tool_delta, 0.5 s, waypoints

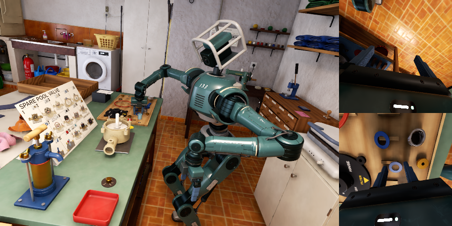R -156 594 1365, -3 98 18, 98 0 17, 44. L 148 584 652, 0 100 0, 27 0 -96, 110. Base. Camera 1437, 5 38 92, 99 -12 0

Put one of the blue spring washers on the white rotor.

R500500500500500500491 L500500500 B500500500
